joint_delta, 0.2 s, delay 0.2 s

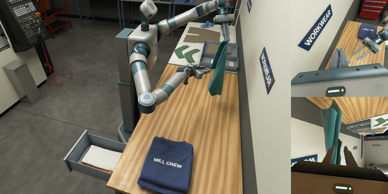R joints 62 65 -63 137 55 -29 37, 559 -115 1196, 55 79 -27, -79 60 14, 38. L joints 113 25 -78 90 106 -69 -172, 652 -47 1405, 31 -59 -74, -89 -46 0, 5. Torso joints 788. Base. Camera 528 -1406 1941, -25 73 -63, 95 31 -2

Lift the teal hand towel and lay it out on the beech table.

R461403534506369398594500 L500500500500501500499498 B500500500
